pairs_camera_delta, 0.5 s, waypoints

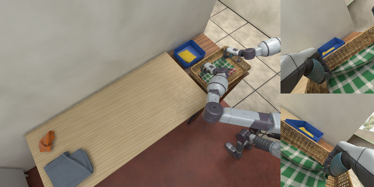R 850 -373 1759, -9 25 96, -57 -81 16, 0, tips 23 47 154, 30 65 155, 6 60 153. L 621 -218 1695, -10 25 96, 56 82 -16, 0, tips 20 -49 153, 30 -58 153, 6 -64 155. Base. Camera 1500, -4 -43 -90

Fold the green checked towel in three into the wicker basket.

R: position x=-5 y=+7 z=+36 rotation rx=+2.8 ry=-1.9 rz=+1.3 thumb thumb_x=+4 thumb_y=+39 thumb_z=-19 index index_x=-2 index_y=-27 index_z=-13 middle middle_x=+1 middle_y=-9 middle_z=-5 | L: position x=-5 y=+7 z=+35 rotation rx=+2.7 ry=-1.8 rz=+0.7 thumb thumb_x=+7 thumb_y=-36 thumb_z=-16 index index_x=-1 index_y=+21 index_z=-11 middle middle_x=+1 middle_y=+12 middle_z=-6 | base forward=+0 left=+0 turn_left=+0.0
